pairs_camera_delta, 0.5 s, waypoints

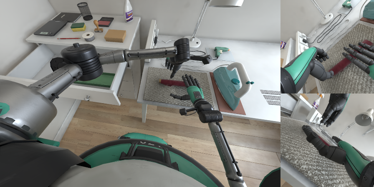R 274 -4 588, 1 1 100, -4 -100 1, 94, tips 118 39 41, 26 144 97, 4 154 102, -18 145 97, -40 123 85. L 187 -122 544, -1 54 84, -28 80 -52, 48, tips 15 -16 124, 21 -78 125, 4 -78 125, -13 -79 122, -28 -80 109. Base. Camera 534, -2 -49 -87

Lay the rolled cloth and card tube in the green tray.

R: position x=+58 y=+65 z=-57 rotation rx=-0.4 ry=+0.2 rz=-0.2 grip=+1 thumb thumb_x=+0 thumb_y=+0 thumb_z=+0 index index_x=+0 index_y=-1 index_z=+1 middle middle_x=+0 middle_y=-1 middle_z=+1 ring ring_x=+0 ring_y=+0 ring_z=+0 little little_x=+0 little_y=+0 little_z=+0 | L: position x=+56 y=+15 z=+3 rotation rx=+6.6 ry=+0.3 rz=-3.4 grip=-1 thumb thumb_x=+0 thumb_y=+0 thumb_z=+0 index index_x=+0 index_y=+0 index_z=+0 middle middle_x=+0 middle_y=+0 middle_z=+0 ring ring_x=+0 ring_y=+0 ring_z=+0 little little_x=+0 little_y=+0 little_z=+0 | base forward=+0 left=+0 turn_left=+0.0
